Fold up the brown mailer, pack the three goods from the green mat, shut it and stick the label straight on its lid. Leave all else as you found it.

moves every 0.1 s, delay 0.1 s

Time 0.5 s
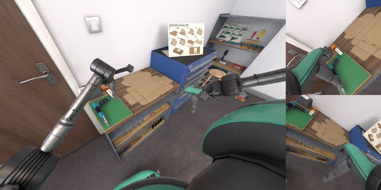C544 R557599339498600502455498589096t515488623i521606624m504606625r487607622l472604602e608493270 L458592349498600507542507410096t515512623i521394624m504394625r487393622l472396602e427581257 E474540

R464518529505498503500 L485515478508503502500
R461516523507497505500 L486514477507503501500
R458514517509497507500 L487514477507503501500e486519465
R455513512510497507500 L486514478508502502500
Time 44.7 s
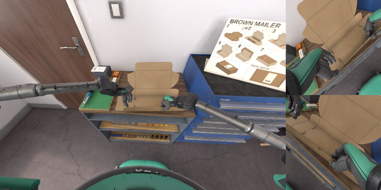C550 R532633335480598492477503597000t516540623i520553625m503551623r487548621l472550609e610573257 L477620336516596478476482405027t515474625i521432626m504432625r487432622l473430609e392545282 E503545

R500507500 L485505495492487496500
R500508499 L489504496495491497500
Rt503531483i499477488m501494497r501496498 L496502499
hold
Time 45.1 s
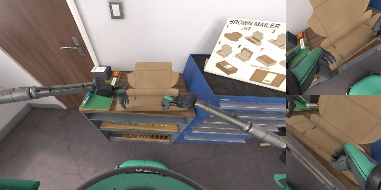C550 R532634336480598492477503597000t516540623i520553625m503551623r488548621l472550609e610574258 L473622335523594474488476404027t515474625i521432626m504432625r487432622l473430609e390546280 E503545

hold
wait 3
L500500502
hold
hold
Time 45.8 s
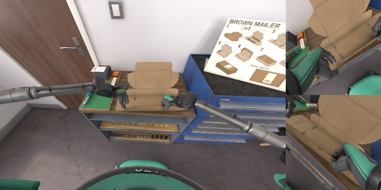C550 R532634336480598492477503597000t516540623i520553625m504551623r488548621l472550609e610574258 L473622335523594474487476404027t515474625i521432626m504432625r487432622l473430609e390545280 E503545

hold
R500507497 L499510501
L499520501
L499524501500499500500
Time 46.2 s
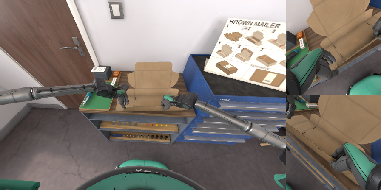C550 R532634336480598492477503597000t516540623i520553625m504551623r488548621l472550609e610574258 L473626335523594474487476404027t515474625i521432626m504432625r487432622l473430609e391547280 E503545

L499524501e505507504
Rt502531484i498476488 L499523502500499500500
L499521504
R500507498499500500500 L498513512
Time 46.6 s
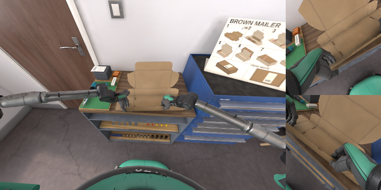C550 R532633336480598492477503597000t516540623i521553626m504551623r488548621l472550609e610573258 L472635336523594474489476404027t515474625i521432626m504432625r487432622l473430609e393550281 E503545

L498504520501499500500
L500497521505500500500r500498500
L504495518510500499500
L506493517512500498500
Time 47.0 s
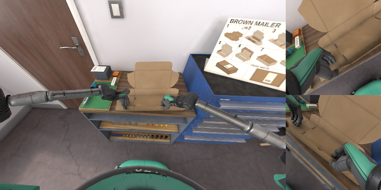C550 R532633336480598493477503597000t516540623i522553626m504551623r488548621l472550609e610573258 L472635344524595481489483402029t515476625i521432626m504432625r487432621l473430609e395551283 E503545

L508492516511500498500t500498499
L516493518508500499500
L525495518t500497499e519502516
L531497513499500500500e524500520
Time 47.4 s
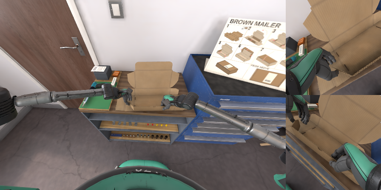C550 R533633336480598493477503597000t516540623i522553626m504551623r488548621l472550609e610573258 L479633352525596492488494401028t514475624i521432626m504432625r487431621l473430609e399553286 E503545

Rt501531484i497476487m501495498 L532499506496500501500
L530501497494499501500t502498500
L526501490495499501500t502498500
L521502485496500501500
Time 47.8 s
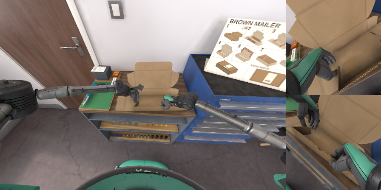C550 R532633336480598493477503597000t516540623i521553625m504551623r488548621l472550609e610573258 L492633351524596485489487401026t514473624i521432626m504432625r487431621l473430609e408554293 E503545

L516502484497500500500
L510501487498500500500
L504500492t501501501
R500508498 L497499504
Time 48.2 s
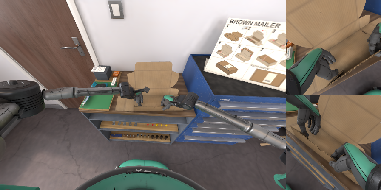C550 R532633336480598493477503597000t516540623i521553625m504551623r488548621l472550609e610573258 L496633345524595482489485402025t515472624i521432626m504432625r487431621l473430609e410556293 E503545

L491497514501500500500t501502501
L484492518503500499500t501502500
L479489517504500499500t500502500e487490495
L477485512505500500500e484488493
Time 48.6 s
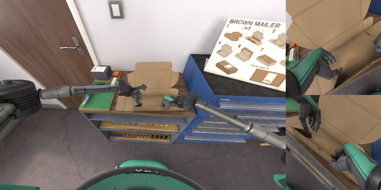C550 R532634336480598493477502597000t516540623i521553625m504551623r488548621l472550609e610573258 L490630352525596486489488401027t516474625i521432626m504432625r487431621l473430609e406553292 E503545

L479482506504500500500t499501500e482489491
L485477503503500499500t499500500e484489492
L487476502502500499500
L477485508506499498500
